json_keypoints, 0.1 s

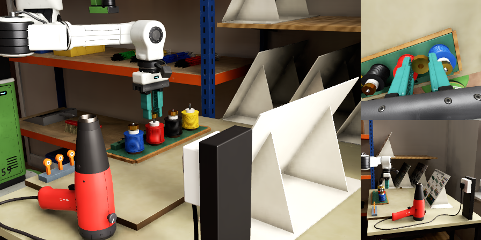R 764 28 141, 0 0 -100, -16 -99 0, 28. Base. Camera 1597 -908 484, -59 76 -28, 79 61 -3
{"arm": {"points": [763.3, 28.1, 261.3, 767.7, 52.0, 141.4, 760.1, 4.4, 141.3]}, "base": [0.0, 0.0, 0.000]}

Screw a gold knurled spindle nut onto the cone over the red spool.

{"arm": {"points": [745.0, 49.3, 261.4, 742.9, 59.2, 141.5, 748.0, 39.9, 141.4]}, "base": [-0.1, 0.0, 0.000]}
